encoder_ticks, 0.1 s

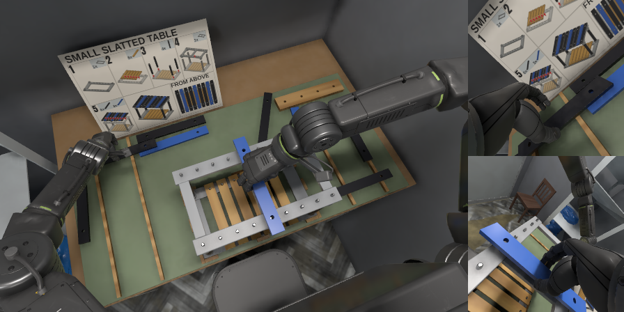R joints 102 42 -109 129 94 -39 -8, 358 -20 261, 1 0 -100, 0 100 0, 25, tips 13 20 105, 20 57 105, 6 57 106, -8 36 46, -19 36 42. L joints 77 41 -112 62 66 -26 45, 653 318 74, 0 0 -100, -100 0 0, 41, tips 12 -12 105, 20 -66 106, 6 -66 105, -8 -34 55, -18 -33 50. Torso joints 849. Base. Camera 212 102 847, 35 -15 -92, -35 -94 2
3205,2531,808,3514,3116,1603,1963,25,13,20,105,20,57,105,6,57,106,-8,36,46,-19,36,42,2925,2517,770,2754,2799,1754,2555,41,12,-12,105,20,-66,106,6,-66,105,-8,-34,55,-18,-33,50,849,0,0,2048

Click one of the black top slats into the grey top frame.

3192,2536,803,3514,3099,1617,1958,9,15,42,98,19,46,102,5,47,102,-8,36,47,-18,36,42,2888,2483,775,2696,2809,1772,2549,41,13,-12,105,20,-66,106,6,-67,105,-8,-34,55,-17,-33,50,849,0,0,2048
